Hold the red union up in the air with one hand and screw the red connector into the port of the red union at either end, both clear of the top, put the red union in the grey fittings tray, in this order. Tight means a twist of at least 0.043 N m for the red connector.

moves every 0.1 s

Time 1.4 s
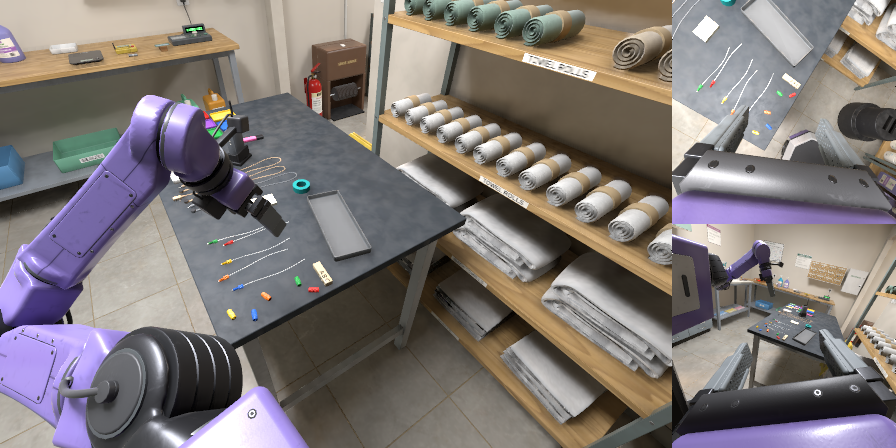C543 R594584275423507564557461572094e610541171 L470596357526590535582499443094e401598300

L500500500500500500460
L503505502501503498460
L507513506502509496460
L511519509504514493489
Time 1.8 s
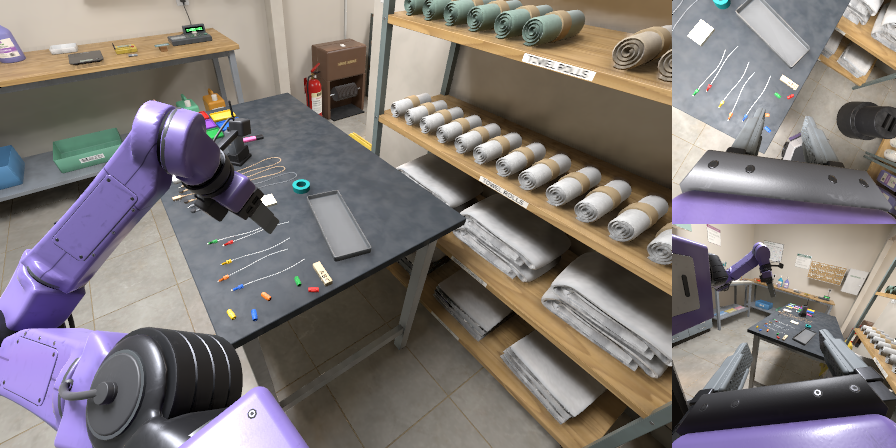C543 R594584275423507564557461572094e610541171 L471599358530589534579497438049e401600299

L513521510505518491500
L513519510506519490500
L512517509506520489500
L511515509506520489500
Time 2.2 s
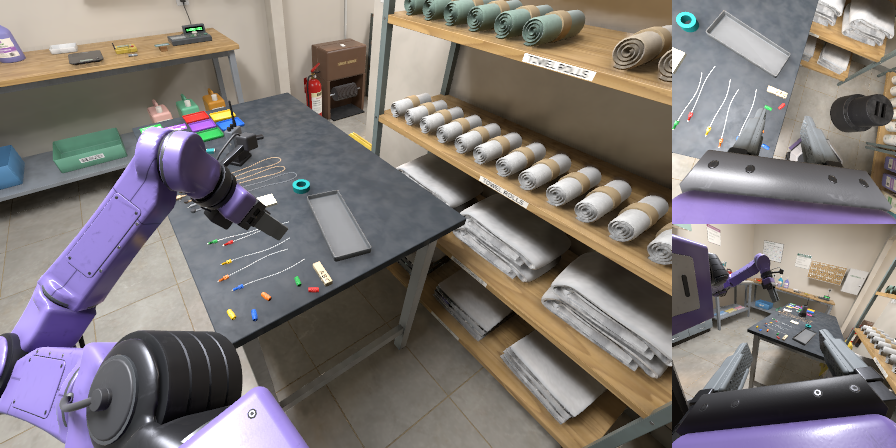C543 R594584275423507564557461572094e610541171 L475605361547582531563494422049e403608295

L510515508505520489500
L510515508505519490500
L509515508505519490500
L509515507506520490500
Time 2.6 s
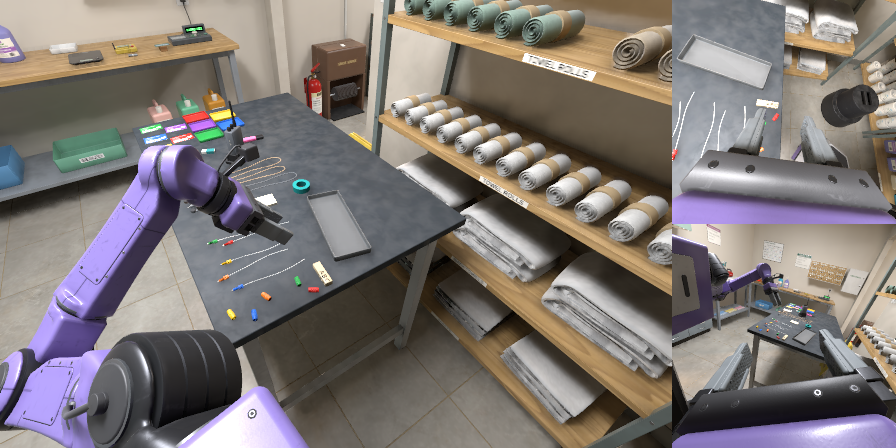C543 R594584275423507564557461572094e610541171 L479610364563574523542492410049e405614292

L509515507506520490500
L509517506506520490500
L509518506505519490500
L509520506505519490500
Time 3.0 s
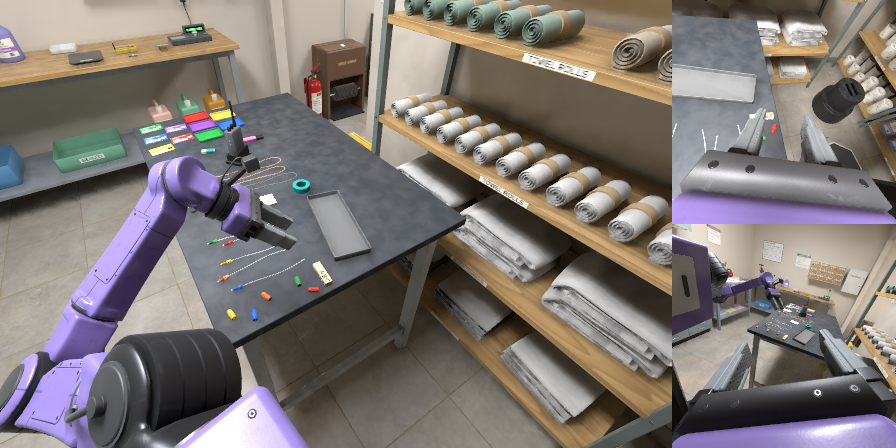C543 R594584275423507564557461572094e610541171 L481615366574566513522495403049e407617292

L510523505505519490500
L510526504505517491500
L510528503504514493500e499497504
L508523501502509496500e496494502
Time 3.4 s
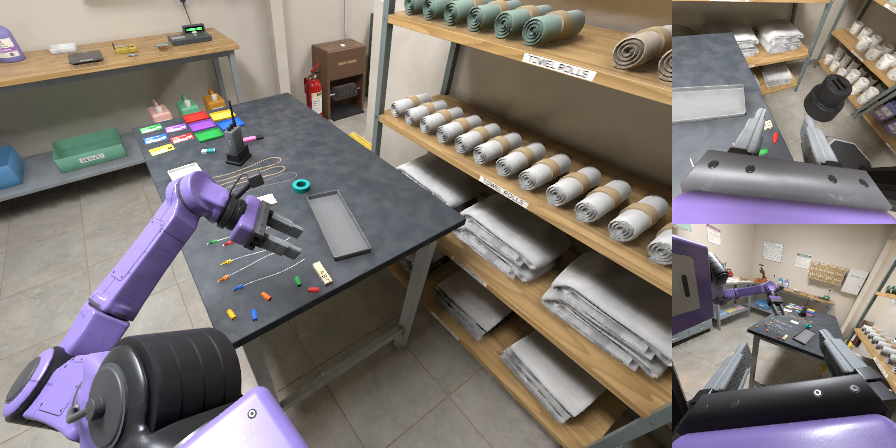C543 R594584275423507564557461572094e610541171 L485625368582557499500500400049e409619294

L504514500501504498500
L501505500
hold
hold
R500501500
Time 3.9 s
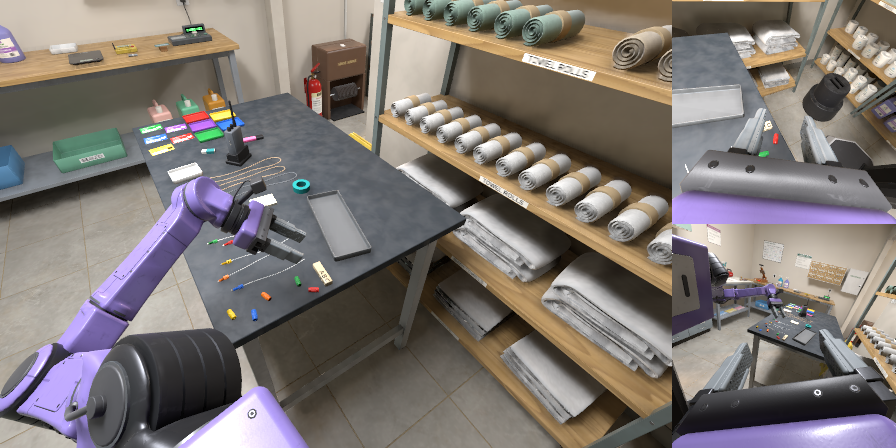C543 R594584275423507564557461572094e610541171 L486627368583556498498500400049e408617294

R500505500e500505500 L500505500e500504500
R500512500e500512500 L500512500e500512500
R500522500e500521500 L500522500e500520500
R500530500e501527501 L500529500e500526499
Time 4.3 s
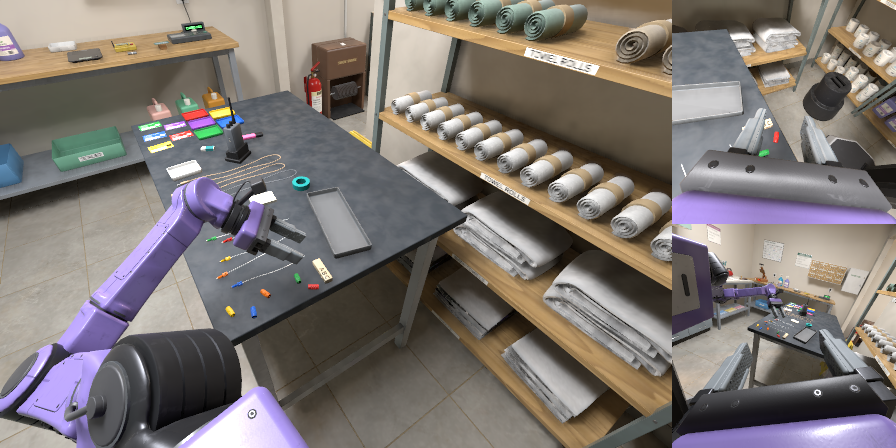C543 R594584275423507564557461572094e610540171 L486627368583556498498500400049e408616294

R500533500e501529501 L500533500e500528499
R500532500e501529501 L500532500e500529499
R500529500e500528500 L500529500e500528500
R500527500e500528500 L500527500e500528500
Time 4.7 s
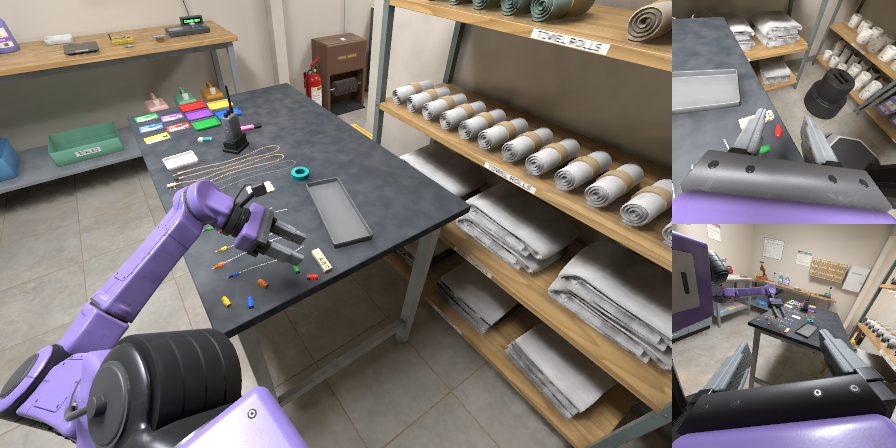C543 R594586275423507564557461572094e610540171 L486629368583556498498500400049e408616294

R500526500e500527499 L500526500e500528500
R500526500e500527499 L500526500e500527500
R500523500e499525499 L500523500e500526501
R500516500e498520498 L500516500e500521502
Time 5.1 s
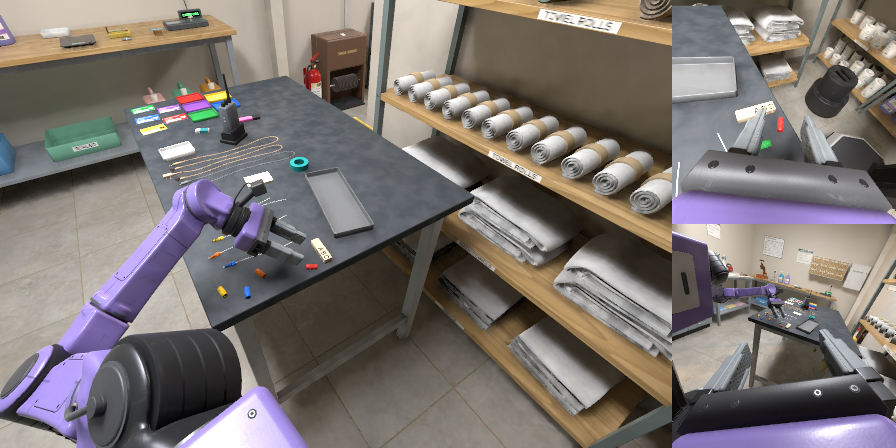C543 R594585275423507564557461572094e610542171 L486628368583556498498500400049e408618294

hold
hold
hold
hold
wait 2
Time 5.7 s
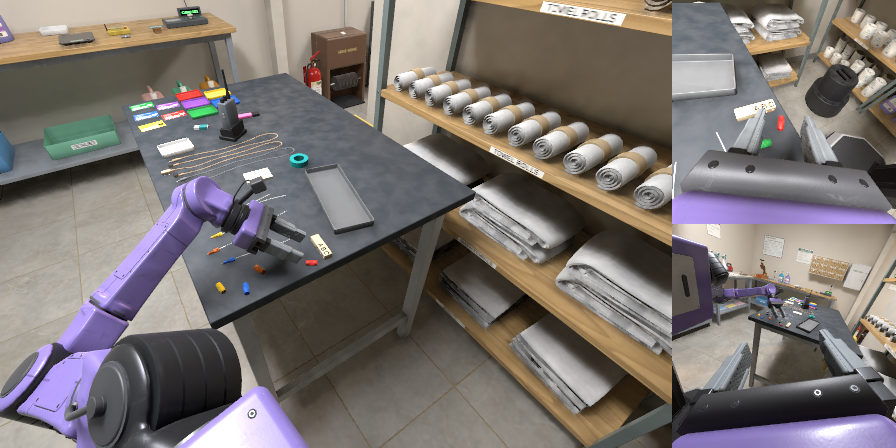C543 R594584275423507564557461572094e610541171 L486627368583556498498500400049e408617294

hold
hold
L508509500500499500475e498499499
L514518500500498500500e497496499
L516524499e495493499
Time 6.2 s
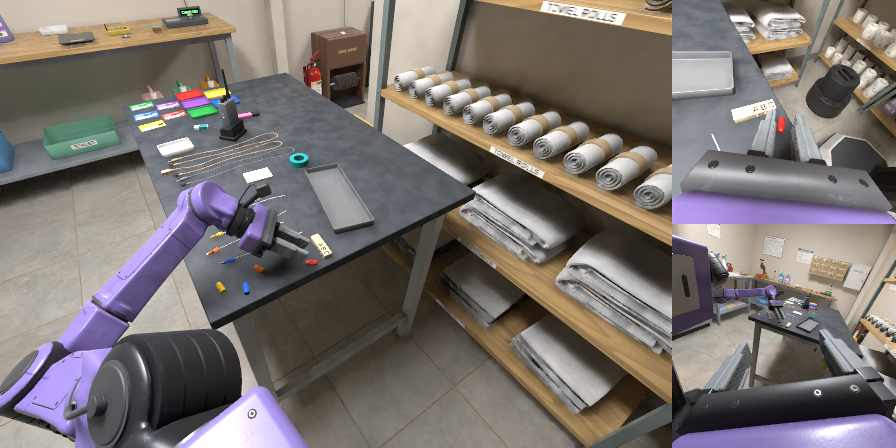C543 R594584275423507564557461572094e610541171 L489630368583556499499500400024e408617294

L511523500e494490499
L506519500e494490500
L502514500e495492500
Le496495499
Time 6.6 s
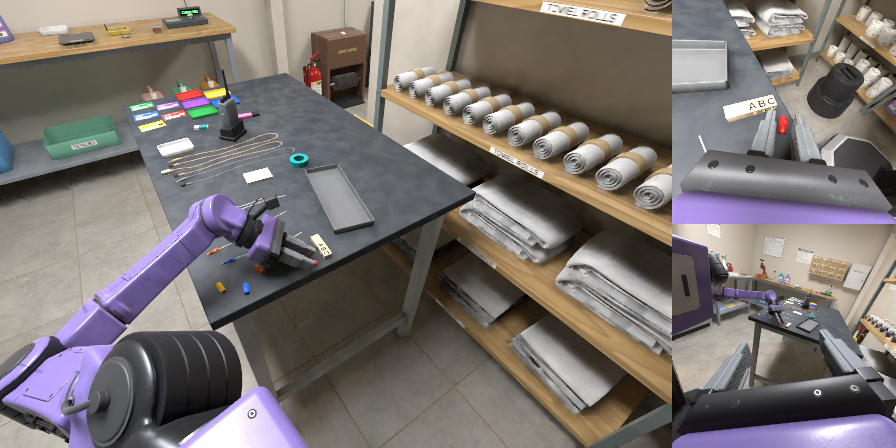C543 R594584275423507564557461572094e610541171 L491637368583556499499500400024e406614294

L500503500
hold
hold
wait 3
L500500500500500500497
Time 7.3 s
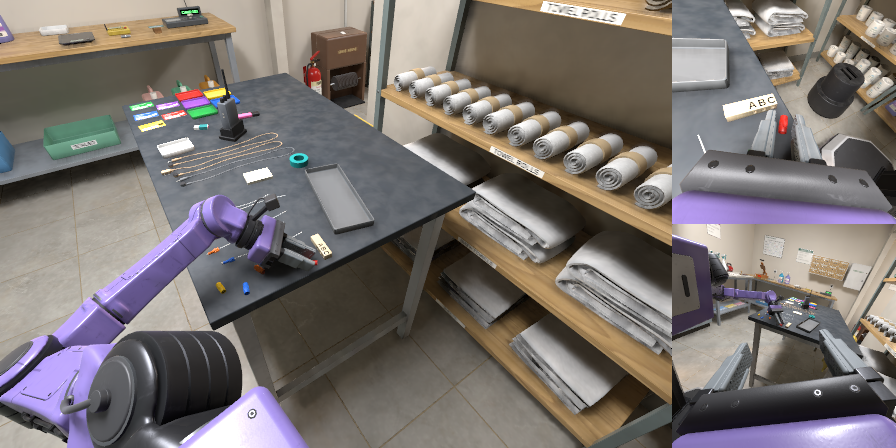C543 R594584275423507564557461572094e610541171 L491637368583556499499500400024e405613294

hold
L500500500500500500497
hold
L500500500500500500497
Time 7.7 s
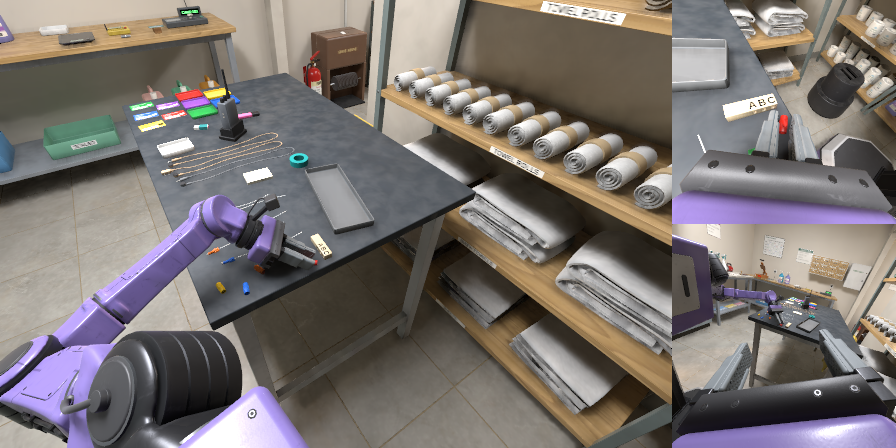C543 R594584275423507564557461572094e610541171 L491637368583556499499500400015e405613294

hold
L500500500500500500497
hold
L500500500500500500497
hold
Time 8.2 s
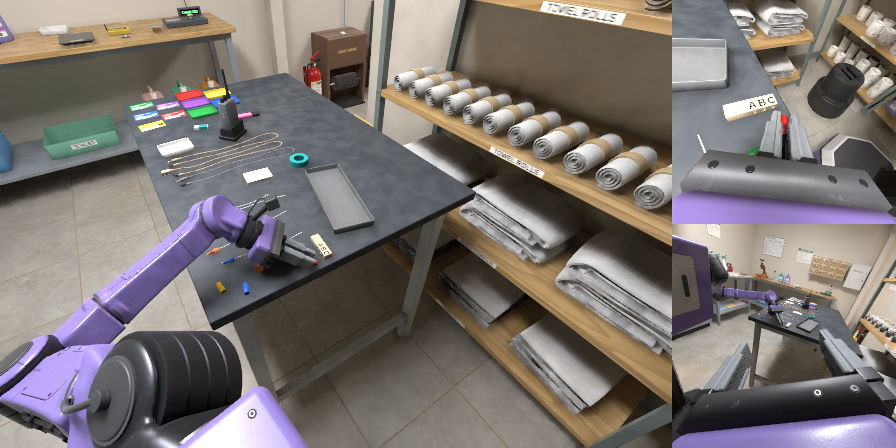C543 R594584275423507564557461572094e610541171 L491637368583556499499500400011e405613294

hold
L500500500500500500496
L500500500500500500509
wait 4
L500500500500500500490
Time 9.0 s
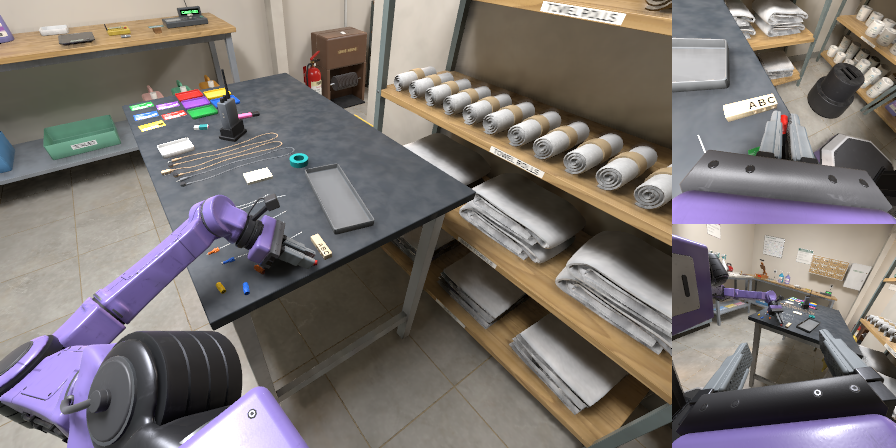C543 R594584275423507564557461572094e610541171 L491637368583556499499500400012e405613294

R500500500500500500460 L500499500
R500500500500500500460 L500494500
R500500500500500500460 L501487499
R500500500500500500472 L503478498498499501500
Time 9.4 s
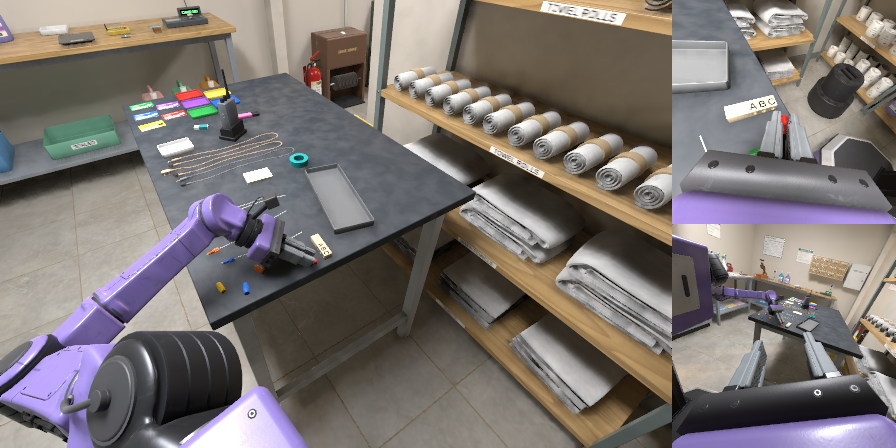C543 R594584275423507564557461572048e610541171 L491635368583556500500500400011e405613294

L506471497495499503500
R498503503501501500500 L508470497492499504500
R495507508501501499500 L510473496490500505500
R491513514502502499500 L513476494486499506500
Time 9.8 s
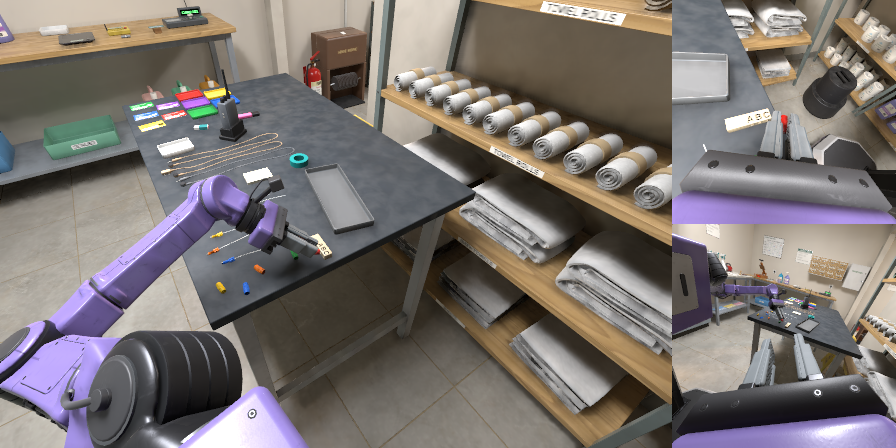C543 R594585276424507564557460572029e610541171 L493626367581559496501492400011e405609299

R489516518503503498500 L516476492483499507500
R488519520505505498500 L520477490481498509500
R489521520505505497500 L522478489480498510500
R489522520505505497500 L524482488479498510500
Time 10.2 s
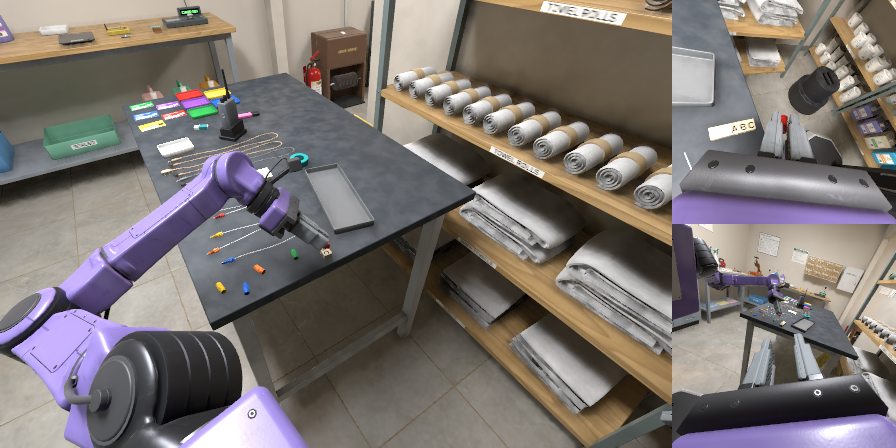C543 R590590282426506567558456568029e612543176 L498619364576564486504475403011e406603309

R490522520505505497500 L525485488478498510500
R489521519505506497500 L525488488478498509500
R490521519506506497500 L526490487479498509500
R490520518506506497500 L526492486479498509500
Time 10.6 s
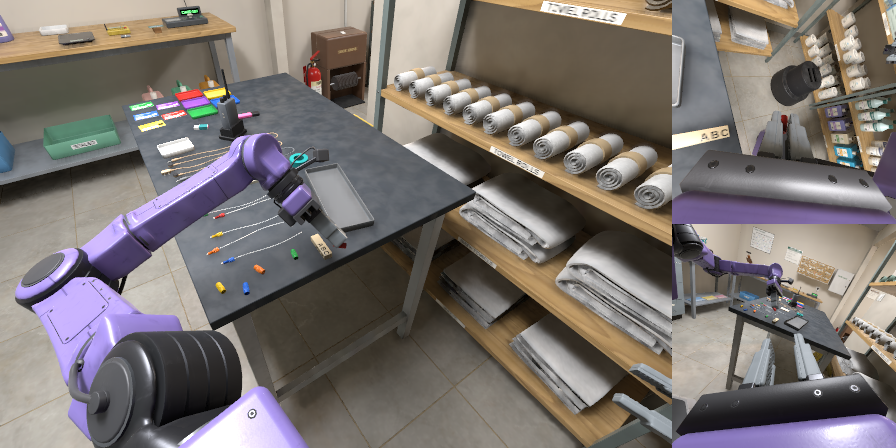C543 R586598289431504572561449561029e615547181 L507614360568567470511450414011e410595320

R491520517506505497500 L526493485479499510500
R491519517505505497500 L526495486479498510500
R491519517505506497500 L527496486479498510500
R491519517505506497500e505515516 L527498486479498510500
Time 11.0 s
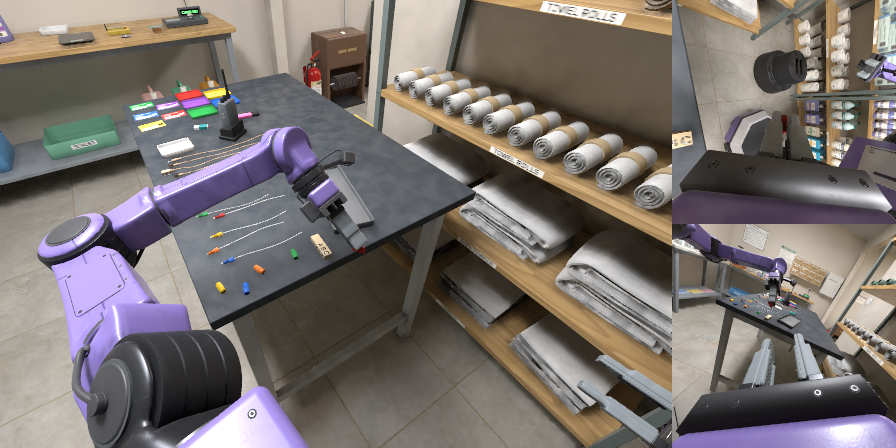C543 R583604295435501576562444554029e618553186 L516612355561565454520432429011e416587330

R491519517506506497500 L527499485478498509500
R491519517506505497500 L527500484478498509500
R491518517505505497500 L527501484479498509500
R490517516505505497500 L527502484479498510500
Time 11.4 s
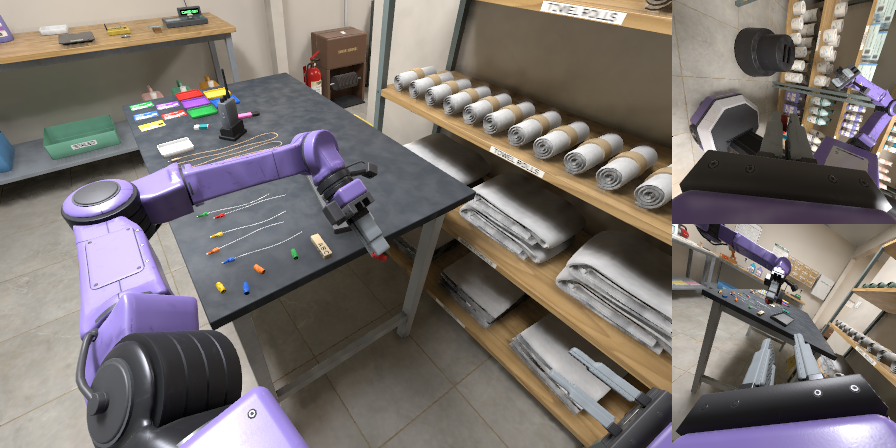C543 R580610300439498580563439547029e619559192 L524611350555559441528420447011e425577338

R491517516505506497500 L528503484479498510500
R490516516506506497500 L528503483479498510500
R490516516506506497500 L528504483479498510500
R489515516505505497500 L528505483479497510500
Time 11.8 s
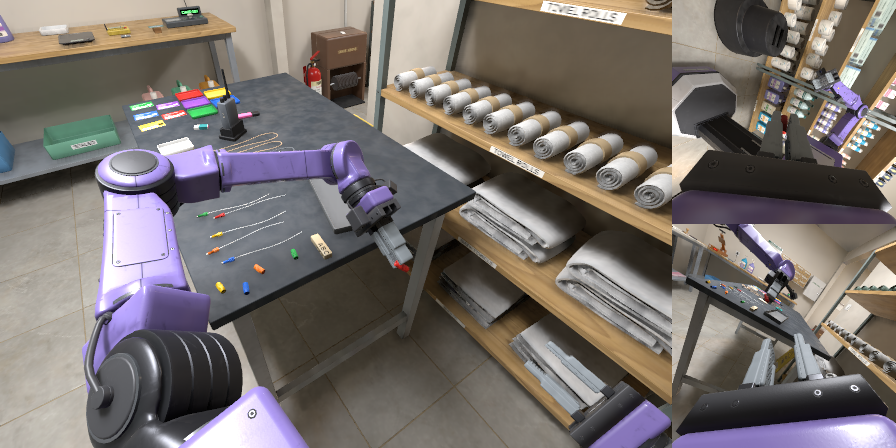C543 R577616306445494583564433538029e620566197 L535612344549548427540413470011e436569344

R489515516505505497500 L528506483478497509500
R489513517505505497500 L528507482478497509500
R488513517505505497500 L528507482479498509500
R486511518505505497500 L528508481479498510500
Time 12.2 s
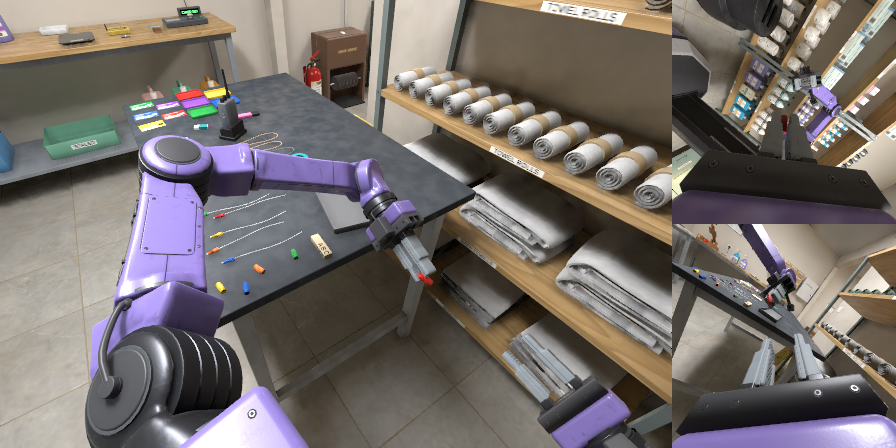C543 R573621312450491586563429530029e620574202 L545615338547533418551414494011e448567348

R485509518505505498500 L528509481479498510500e533509508
R483505518504505498500 L527511480479498510500e530517507
R482502518503504498500 L526511482481498509500e525520505
R483498515502502499500 L522510485486498506500e519518503
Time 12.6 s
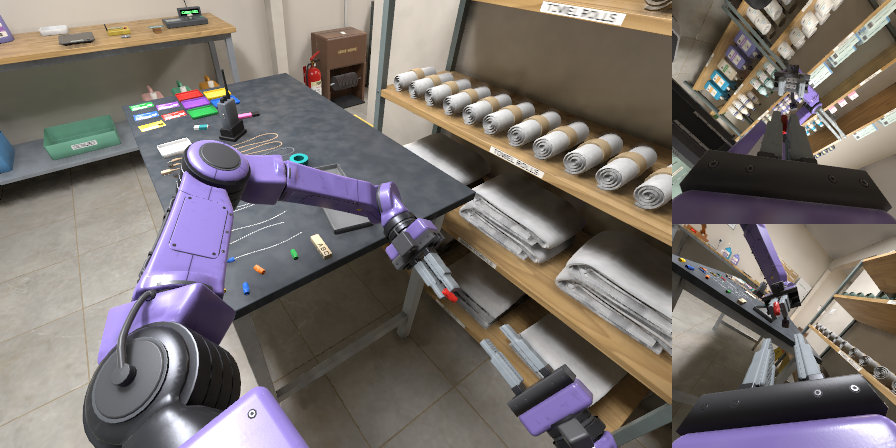C543 R567623318454488588563426523029e619580207 L554618332545518413560422515011e459572351

R485497512e496503513 L517508488491498503500e513513502
R491496507 L510505493496499501500e508508501
Le502503500
hold
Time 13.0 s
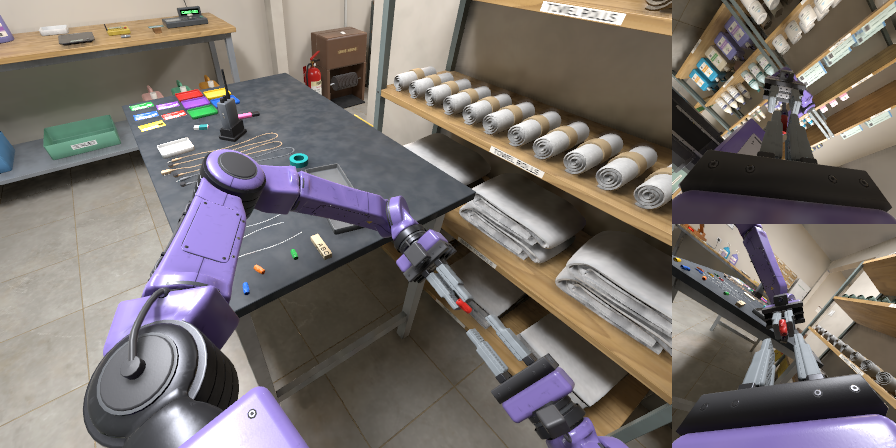C543 R563622322454487588563425522029e618581211 L558620329546513412562425522011e463575351

hold
R500500500
hold
hold
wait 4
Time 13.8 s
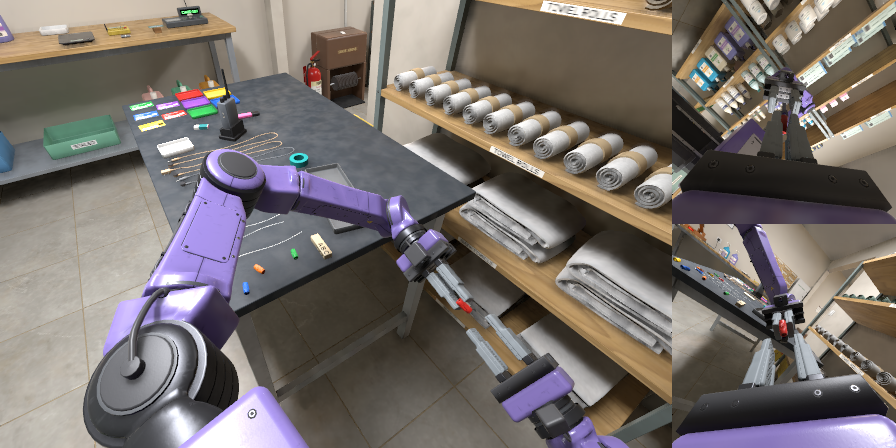C543 R563622322454487588563425522029e618581211 L558620329546513412562425522011e463575351

R494496505500500500497
R488492509
R484490512500500500497
R485491510
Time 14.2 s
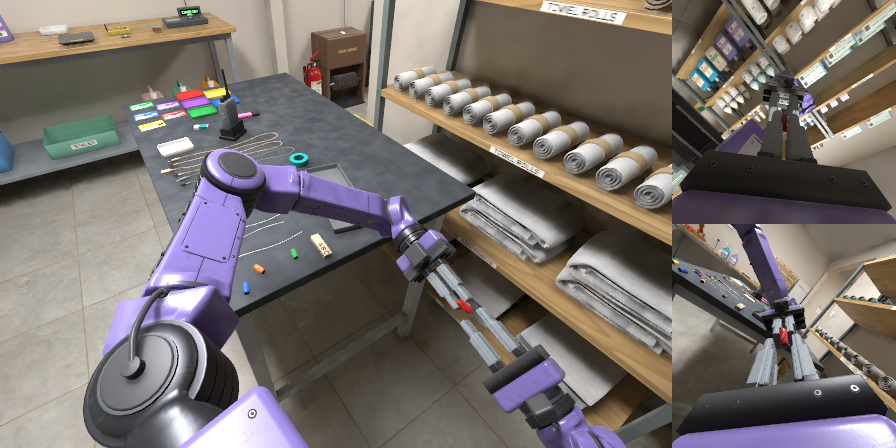C543 R560620324454487588563425522023e617581213 L558620329546513412562425522011e463575351

R488493508
R492495505
R495497503
hold
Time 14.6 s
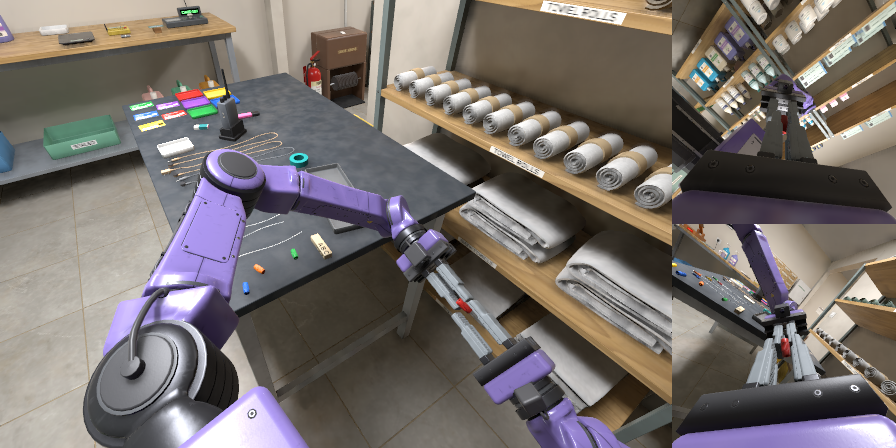C543 R557618326454487588563425522023e616581215 L558620329546513412562425522011e463575351

hold
hold
R500500500500500500497
R500500500500500500496
hold
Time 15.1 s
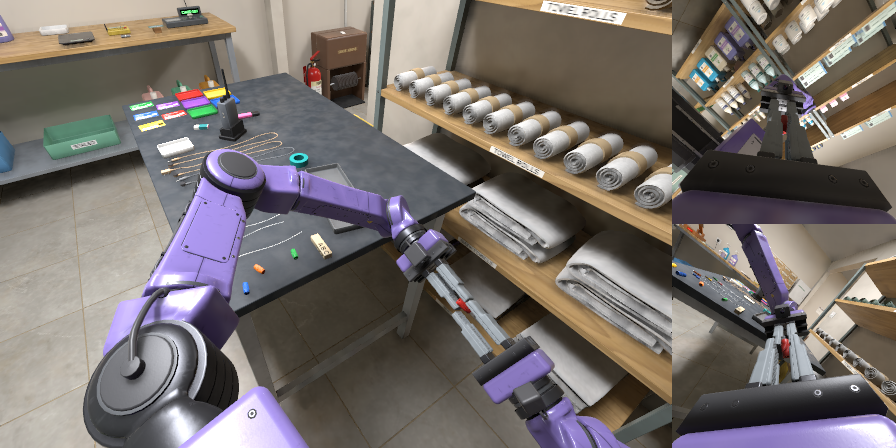C543 R557618326454487588563425522019e616581215 L558620329546513412562425522011e463575351

R500500500500500500497
hold
R500500500500500499497
hold
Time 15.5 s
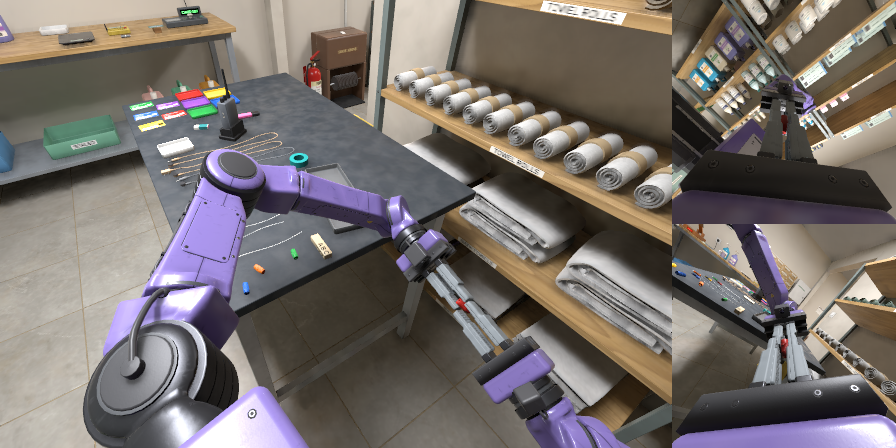C543 R557618326454487588563425522014e616581215 L558620329546513412562425521011e463575351

R500500500500500500497
hold
hold
hold
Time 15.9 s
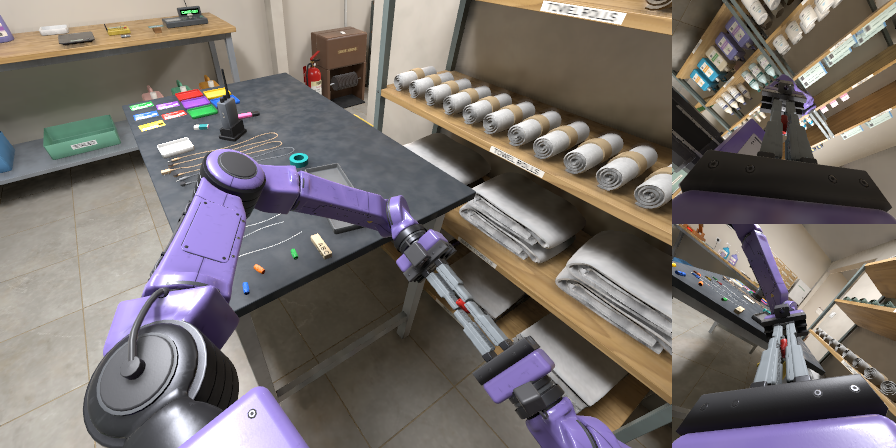C543 R557618326454487588563425521012e616581215 L558620329546513412563425521011e463575351

hold
R500500499500500500494
R500500499500500500494 L500499500500500500513
R500500500500500500494
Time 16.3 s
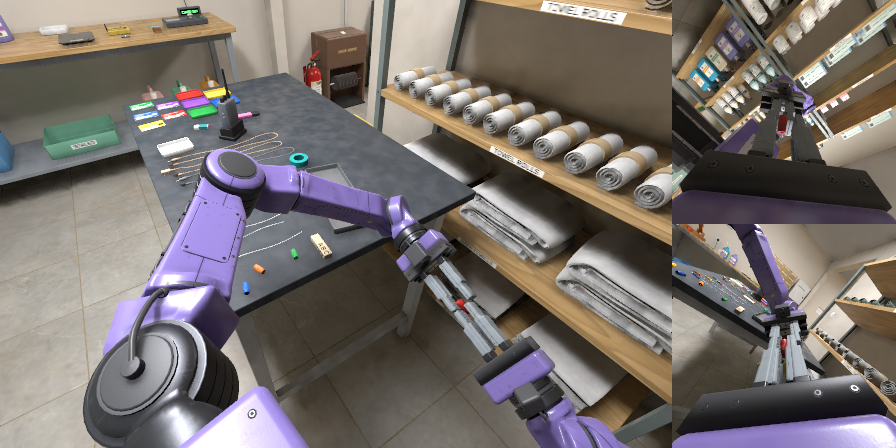C543 R557618326455487588563425522011e616581215 L558620329546513412562425521024e463575351

R500500500 L500500500
hold
L500500501
L496495507e494504500
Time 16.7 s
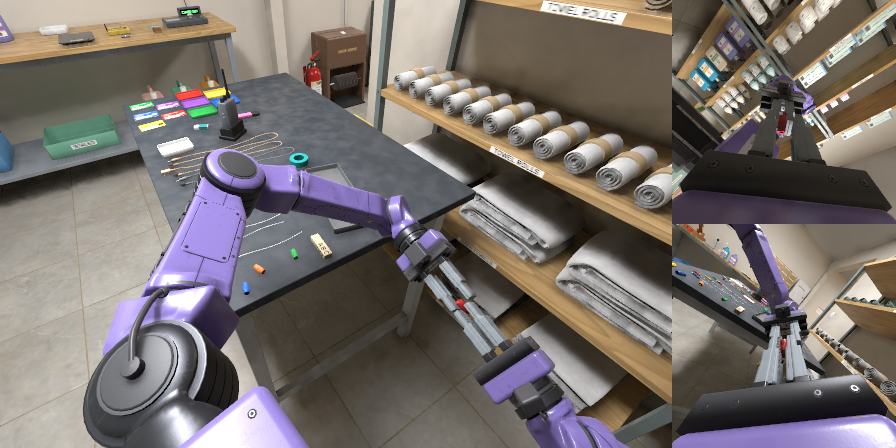C543 R557618326455487588563425521011e616581215 L558620329546513412563425521024e463575351

L491490514500500501500e488503499
L481484525501499506500
L472481534503498512526
R500499500 L465481538504496519500
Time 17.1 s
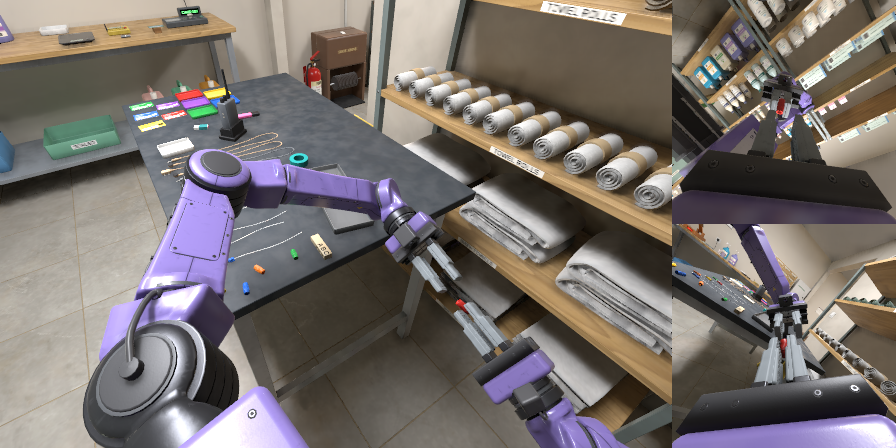C543 R557618326454487588563425522011e616581215 L552615337546518413568430521039e458575351

R500497500 L460483539505495525500
R500495500 L458487537506494528500
R500493500 L457489535506494529500
R500493500 L458492533506493528500
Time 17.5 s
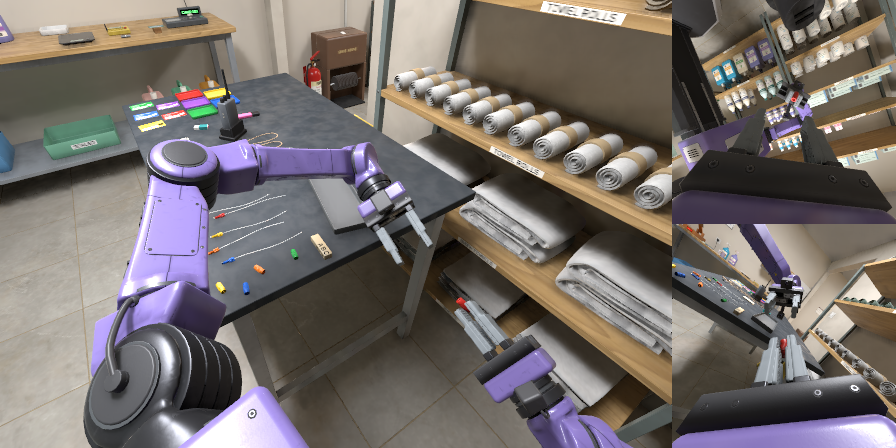C543 R557617326455487588563425522011e616580215 L538611350543537418585452523050e449569348

R500493500 L458494532506492528500
R500493500 L458495531507491528500
R500493500 L457496529507490528500
R500494500 L457497528508489527500
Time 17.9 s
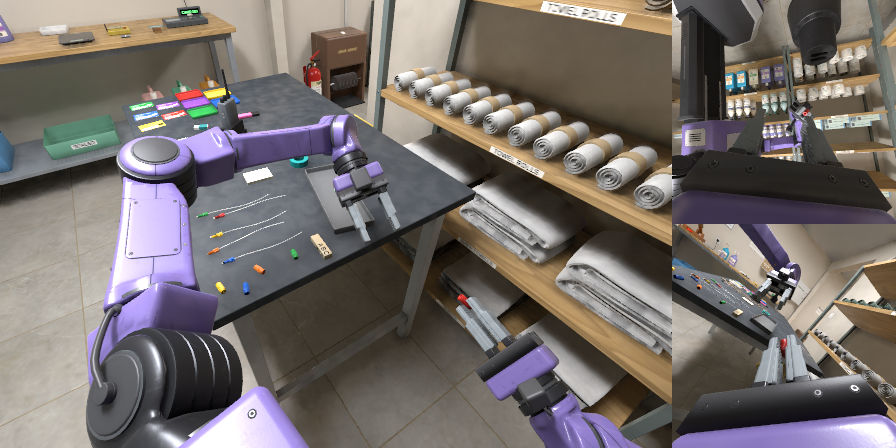C543 R557614326455487588563425521011e616579214 L524609360537556426593479531050e442567346

R500494500 L458498527508488527500
R500495500 L458498526508488526500
R500494500 L458499526508487526500
R500495500 L458499525509487526500
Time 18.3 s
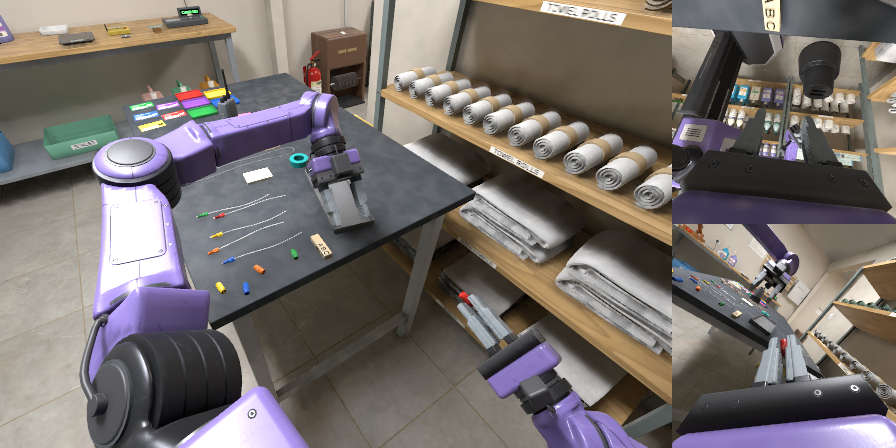C543 R557613326455487588563425521011e617578214 L510608369529572437590503544050e436566343

R500494500 L459500524510486526500
R500495500 L459501523510486526500
R500494500 L459501523510486525500
R500495500 L459501522510486524500
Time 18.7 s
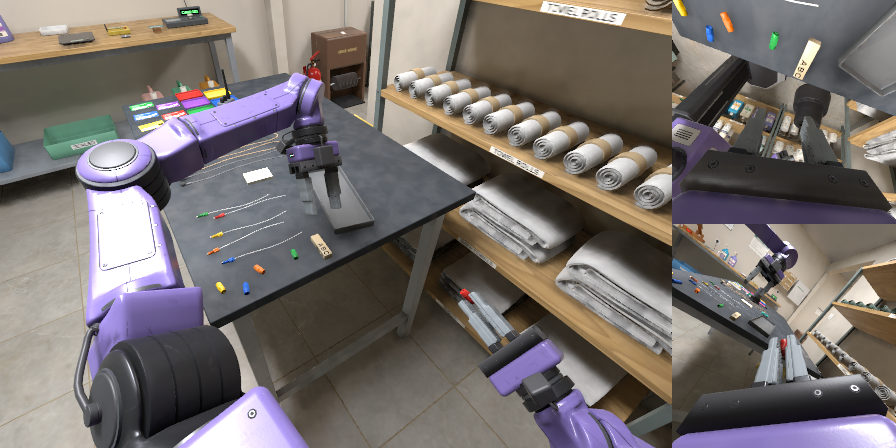C543 R557611326455487588563425522011e617577213 L496608376515585449578521559050e433566341

R500495500 L460502522510485524500
R500495499 L460503521511485524500
R500494499 L461503521511485524500
R500494500 L461503520511485525500
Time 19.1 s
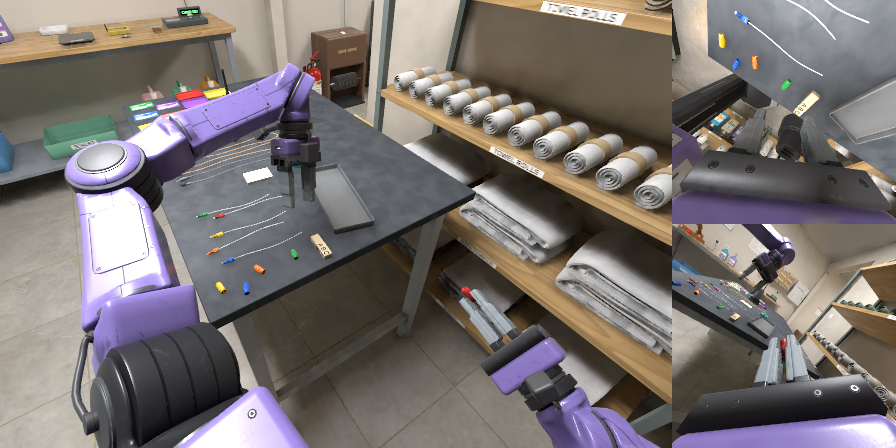C543 R557609326455487588563425521011e617576213 L483609383499592461558532575050e430565340

R500494500 L461503520510485525500
R500495500 L461504520510485525500
R500495500 L461505519510485525500
R500495500 L462506518509485525500
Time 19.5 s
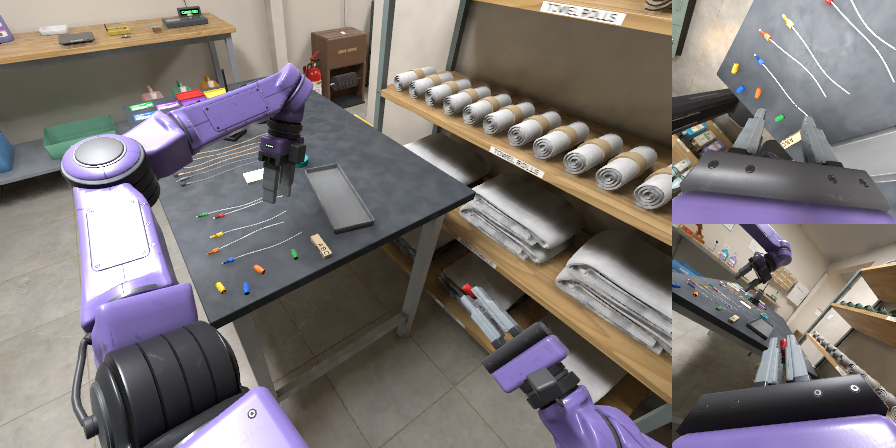C543 R557607326454487588563425521011e617575212 L471610389482593469537536586050e430563340

R500494500 L462506518508485525500
L463507518507484525500
R501497500 L464507518507484525500
L465508517507484525500
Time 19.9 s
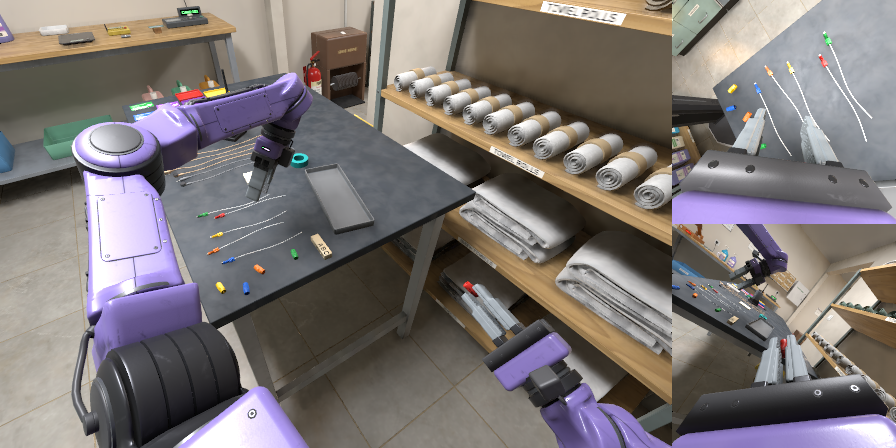C543 R557606326455487588563425521011e617574212 L457613396459586471507534594050e434559341

L465510517507485525500
L466511516507485525500
L467512516507485525500
L468514515507485525500
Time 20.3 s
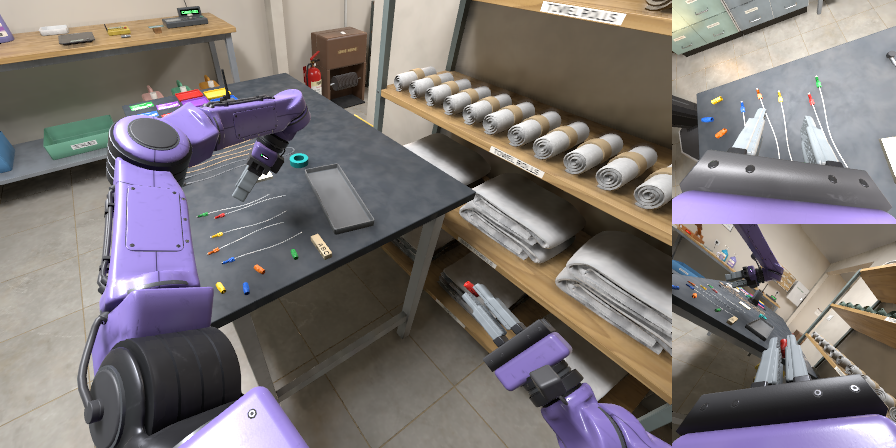C543 R557606326455487588563425521011e617574212 L446617401441574468481525595050e442559344

L468516515507485525500
L469519514507485525500
L471520513508486524500
L475521511507489521500
